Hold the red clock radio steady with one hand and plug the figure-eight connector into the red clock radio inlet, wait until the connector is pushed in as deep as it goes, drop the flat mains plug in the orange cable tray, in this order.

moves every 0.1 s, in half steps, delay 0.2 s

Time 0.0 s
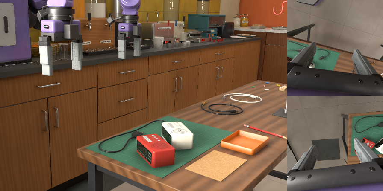C514 R447541475500600500555500584094e367463462 L486547596500600500555500584094e419443582

hold
B500500503
B500500511
B500500523
R501500502 B500500534
L501500504 B500500545
B500500554
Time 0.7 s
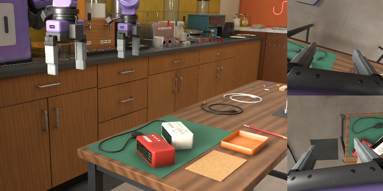C514 R451541480500600500550500587094e373463463 L484547604500600500550500587094e418443586

R501500504 L499500504 B500500563
B500500569
B500500575
L498500501 B500500579
L498500501 B500500581
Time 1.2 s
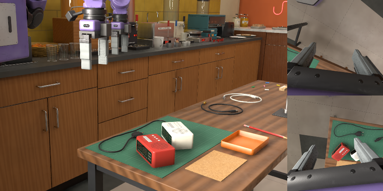C514 R467541508500600500529500596094e395463473 L471547636500600500529500596094e410443603

B500500582
B500500581
B500500579
B500500574
B500500569
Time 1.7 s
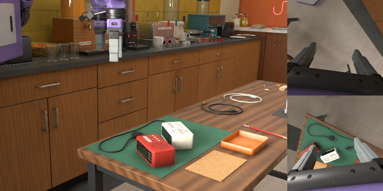C514 R478541547500600500500500600094e419463492 L443547670500600500499500600094e396443621

B500500561
B500500553
B500500543
R501500496 L502498499 B500500533
B500500521
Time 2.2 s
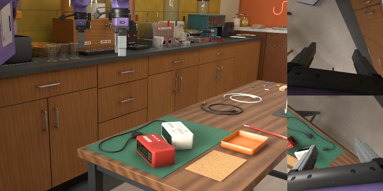C514 R478541576500600500478500598094e432463509 L418547689500600500478500598094e382443631

L503500497 B500500510
R501500496 L503500497 B504500502
B512500500
B523500499
B533500499
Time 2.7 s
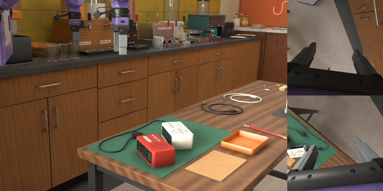C514 R479540581500600500474500597094e436463513 L415547692501600500474500597094e381443633

L508504502 B542500499
B551500500
B558500500
B563500500
B567500500
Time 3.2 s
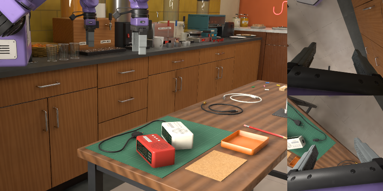C514 R502541587500600500474500597094e458463519 L438547698500600500474500597094e404443638

B570500500
B570500500
B569500499
B567500499
B563500500
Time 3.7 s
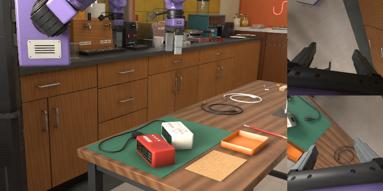C514 R537541596500600500475500597094e493463528 L473547707500600500474500597094e438443647

B557500500
B550500500
B542500500
B532500500
B522500500
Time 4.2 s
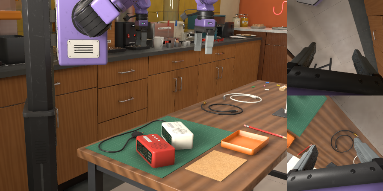C514 R565541603500600500475500597094e521463535 L501547714500600500474500597094e466443655

B511500500
B503500497
B500500490
B499500480
R501500496 L502500499 B500500470
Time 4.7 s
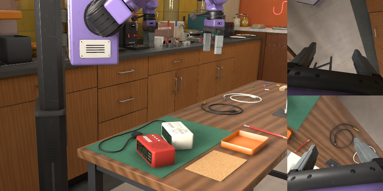C514 R570541604500600500476500597094e526463536 L508547715500600500475500597094e473443656

B500500460
L505500497 B500500451
B500500443
R497498497 B500500436
B500500430
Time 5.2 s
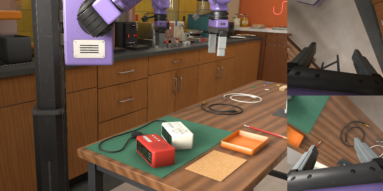C514 R571541583500600500491500600094e517463522 L527547702500600500490500600094e483443650

L501500498 B500500425
R501500498 B500500421
R501500498 B500500418
L499498498 B500500416
B500500416
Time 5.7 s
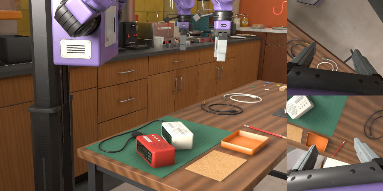C514 R565541546500600500518500598094e496463502 L555547673500600500518500598094e498443634

B500500417
L500500500 B500500420
B500500423
L499500502 B500500428
B500500434
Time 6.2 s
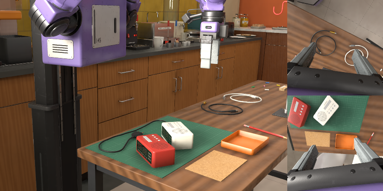C514 R547541509500600500546500589094e469463488 L575547634500600500546500589094e509443614

B500500442
B500500449
B500500458
R501500502 L501500502 B500500467
L501500504 B500500477
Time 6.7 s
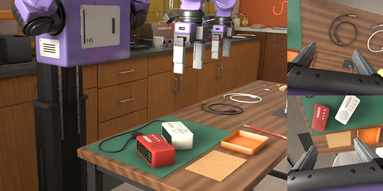C514 R529541488500600500563500577094e448463484 L582547605500600500563500577094e513443598

B500500487
R503498503 L499500504
hold
L499500502
hold
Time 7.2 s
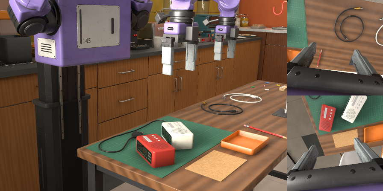C514 R525541484500600500567500574094e444463484 L582547599500600500567500574094e514443595

hold
hold
Le505492526
Le509486555
Le515482577
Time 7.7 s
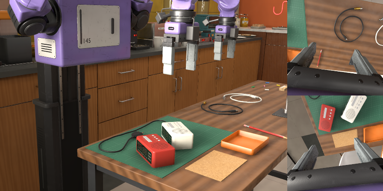C514 R525541484500600500567500574094e444463484 L582547599500600500567500574094e514443596

Le516486582
Le518490584
R498504499 L497502497500502500460e515496577
R495522496503506503500 L481512486500506500460e509498548
R489546495509512507500 L462526473500512500464
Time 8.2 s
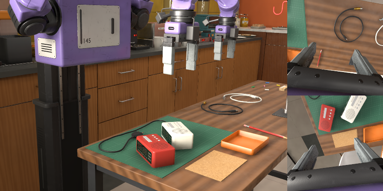C514 R525541485500600500567500574094e444463484 L582547599500600500567500574082e518440613

R482576491514520510500 L440544454500520500500
R479596488518526511500 L423556441500526500500
R475610485519530514500 L413564434500530500500
R475614485519532514500 L408566434500530500500
R473616486521532514500e516570471 L408568434500530500500
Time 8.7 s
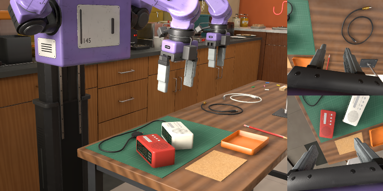C514 R521557483493599511577498563094e447472478 L569557589500600500577500563046e517440612

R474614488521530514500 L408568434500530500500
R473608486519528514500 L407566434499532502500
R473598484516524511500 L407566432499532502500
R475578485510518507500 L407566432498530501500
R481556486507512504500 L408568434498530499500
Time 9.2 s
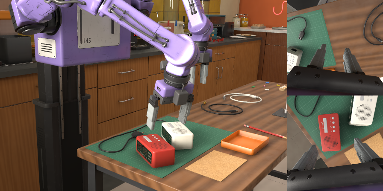C514 R515582480487595528590500544094e450488473 L549572574500600501590499543046e518443599

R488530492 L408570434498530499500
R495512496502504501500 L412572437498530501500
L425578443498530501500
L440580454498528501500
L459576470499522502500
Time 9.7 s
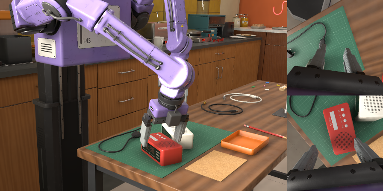C514 R512590478487594532592500538094e449494471 L529588560500600500598499521046e516452580

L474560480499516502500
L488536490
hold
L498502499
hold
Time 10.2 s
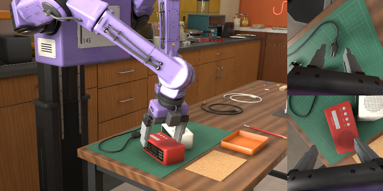C514 R513590478487594532592500538094e449494471 L523600556500600500600500509046e516462570

hold
R517500513500490500500 L500512500
R535502524500480500500 L499524502
R541516530500478500500 L499532502
R535534524500482500500 L500530500
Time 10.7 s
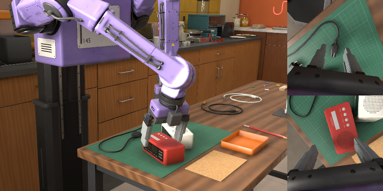C514 R515589480485594531590500543094e452495472 L523601556500600500600500510046e517464569

R519548514 L500520500
R507550504
R500534500
hold
hold
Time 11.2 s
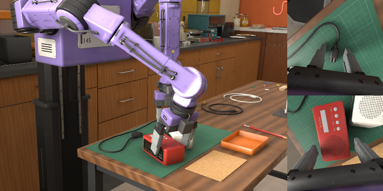C514 R519598483483594530587500550094e458503477 L523605556500600500600500510046e518467567

R500500500498500499460 L500500500501500498460
R501500498500500500460 L500500500501500498460
R499500498500500500460 L498500499500500500463
R500500500500500500490
R500500500500500500490
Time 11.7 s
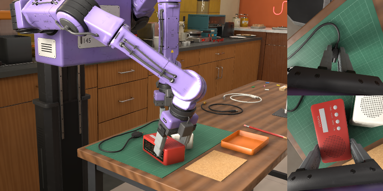C514 R520599483483594530587500550073e458503476 L523605556500600500600500510019e517467566

R500500500500500500490
L500496500
L500482500
L500464500
L500444500
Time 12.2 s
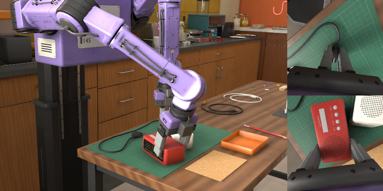C514 R520599483483594530587500550073e458503476 L523604556500600500600500510019e517466567

L500432500
L500434500
L500448500
L500470500500500500500
hold
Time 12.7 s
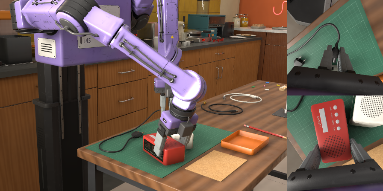C514 R520599483483594530587500550073e458503476 L523591556500600500600500510019e513455575

hold
hold
hold
Le511500505
Le521500512
Re505494505 Le531502517
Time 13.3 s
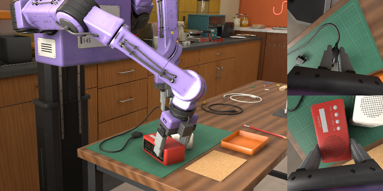C514 R520599483483594530587500550073e458503476 L523590556500600500600500510019e513454577

Le532502518
Le534502518
Le538504521
Le541506524
Le548510530
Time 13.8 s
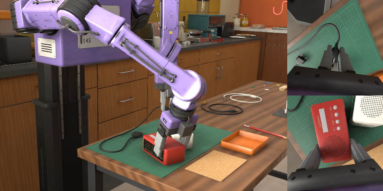C514 R520599483483594530587500550073e458502477 L523590556500600500600500510019e520455580

Le555514534
Le565520541
Le573528550
L500500500e581540558
Le587554568
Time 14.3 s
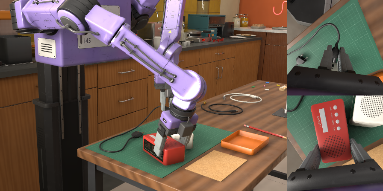C514 R520599483483594530587500550073e458502477 L523590556500600500600500510019e533458589

Le587566573
L493500488500496500500e564560547
L482500468500490500500e527538499
L465500440500482500500e491518450
R498500499500500500500 L449502415500476500500e469510418
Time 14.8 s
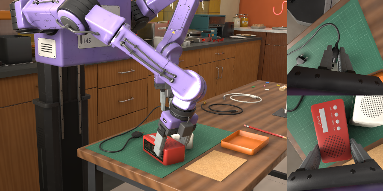C514 R520599483483594530587500550073e458502477 L522590555500600500599500511019e549470599

L437502399500472500500e458514405
R498502499499500502490 L433502392498468499500e452518405
R500502500499500502490 L433504392498468501500
R500502500499500502490 L433504392498468501500
L442516403498470501500
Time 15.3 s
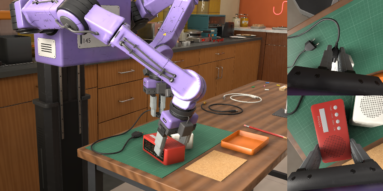C514 R520598483484594530587499550071e458502477 L510590535501600501595499531019e540473580

L454532420498474499500e454538435
L474548445498482499500e476552452
L493554467499488502500e494556469
L509546476e503546482
L517530478e505532491
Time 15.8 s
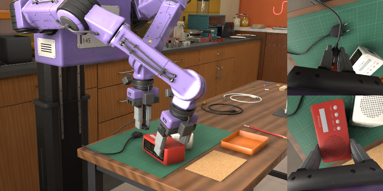C514 R520598483483594530587499550071e458502477 L499597517501600500587499549019e532483566

L514514479e502518494
Le501508498
hold
hold
hold
